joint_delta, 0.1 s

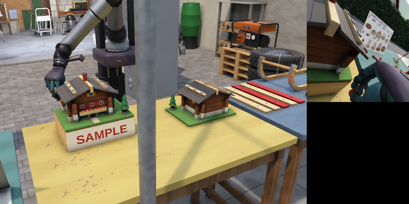R joints 24 54 -52 114 -56 -55 60, 349 -416 147, 15 -10 -98, 80 -57 18, 9, tips 16 36 124, 24 58 125, 5 61 125, -10 42 57, -22 42 51. Torso joints 792. Base. Camera 1628 -613 616, -81 44 -38, 48 88 0

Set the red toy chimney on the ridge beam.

R469416455502395532574491t500514495i499494498m500493497r499501499l501499501 B500500500
